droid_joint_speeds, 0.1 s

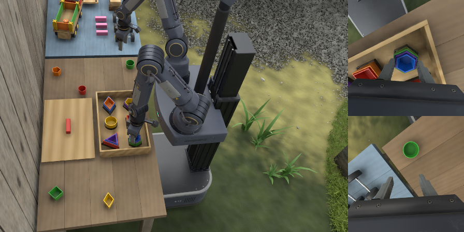R joints 18 19 -28 118 -11 32 -6, 299 -438 131, 0 0 -100, 48 88 0, 59. L joints -29 46 -20 136 -47 7 31, 296 138 59, 0 1 -100, 50 87 1, 51. Torso joints 519. Base. Camera 482 1043 1439, -23 -58 -79, -97 19 14

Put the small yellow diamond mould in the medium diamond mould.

[0.00, 0.00, 0.00, 0.00, 0.00, 0.00, 0.00, 0.46, 0.13, -0.13, 0.06, 0.04, -0.03, 0.01, -0.08, 0.50, 0.000, 0.000, 0.000, 0.00]
